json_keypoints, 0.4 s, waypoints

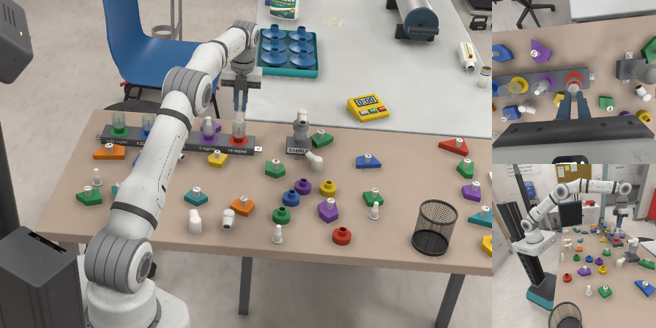R 754 153 147, 0 0 -100, 48 -88 0, 11. Base. Camera -646 -695 1109, 70 41 -58, 54 -84 5
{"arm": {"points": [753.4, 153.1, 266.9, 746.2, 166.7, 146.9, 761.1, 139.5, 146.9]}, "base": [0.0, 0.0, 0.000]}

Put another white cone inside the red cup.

{"arm": {"points": [752.5, 152.7, 262.7, 748.4, 161.4, 142.7, 758.1, 143.9, 142.7]}, "base": [-0.2, 0.0, 0.000]}
